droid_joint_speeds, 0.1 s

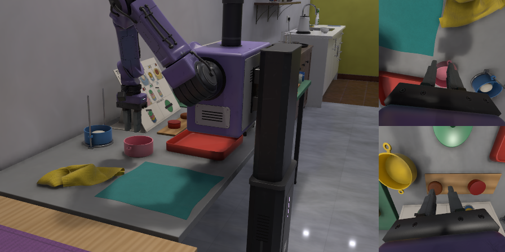R joints 152 109 35 115 -58 -126 46, 383 -475 122, 1 2 -100, -21 98 1, 31. L joints 146 9 38 123 -29 -49 -14, 373 71 132, 0 0 -100, 100 -1 0, 27. Torso joints 732. Base. Camera -354 1262 577, 38 -88 -30, -92 -40 1

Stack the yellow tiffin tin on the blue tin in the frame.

[-0.14, 0.25, 0.29, -0.41, -0.13, -0.09, -0.21, 0.67, 0.01, 0.01, 0.00, 0.01, -0.01, 0.01, 0.00, 0.72, 0.000, 0.000, 0.000, 0.00]
